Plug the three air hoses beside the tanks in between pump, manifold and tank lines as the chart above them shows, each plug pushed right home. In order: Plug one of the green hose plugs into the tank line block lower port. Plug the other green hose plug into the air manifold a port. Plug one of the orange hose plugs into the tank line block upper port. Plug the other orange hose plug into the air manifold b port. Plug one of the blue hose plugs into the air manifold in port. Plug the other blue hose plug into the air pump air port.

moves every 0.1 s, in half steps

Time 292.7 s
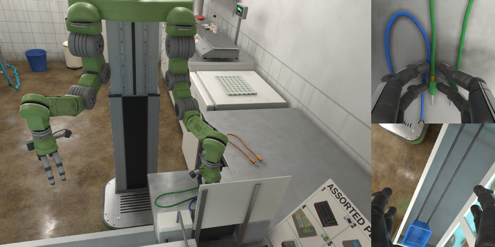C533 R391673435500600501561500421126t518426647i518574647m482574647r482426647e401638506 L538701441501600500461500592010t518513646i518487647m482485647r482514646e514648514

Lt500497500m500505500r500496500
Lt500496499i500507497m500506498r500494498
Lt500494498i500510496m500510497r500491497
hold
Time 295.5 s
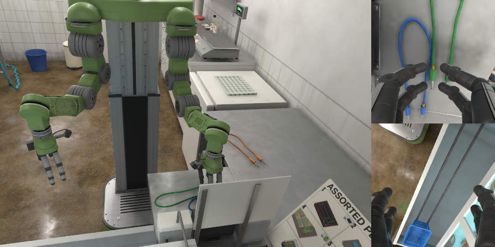C533 R391673435500600501561500421126t518426647i518574647m482574647r482426647e401638506 L538690441500600501461500592025t518521646i518480647m482480647r482520646e514643513

hold
hold
hold
hold
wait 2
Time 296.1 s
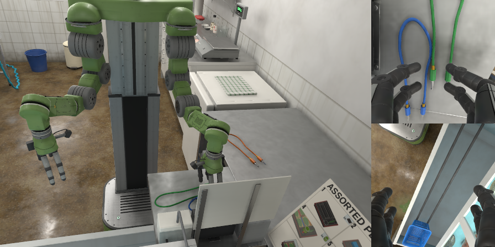C533 R391673435500600501561500421126t518426647i518574647m482574647r482426647e401638506 L538690441500600501461500592039t518527646i518472647m482473647r482527646e514643513

L501494502
L501488502499500502500
L501488502
L501494502
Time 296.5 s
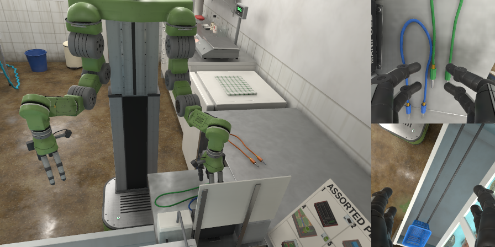C533 R391673435500600501561500421126t518426647i518574647m482574647r482426647e401638506 L538688441499600500461500592039t518527646i518472647m482473647r482527646e514643513

hold
hold
L515502509t500496500i500505500m500505500r500495500
L532506519
L547512529500502500500t500496500i500505500m500505500
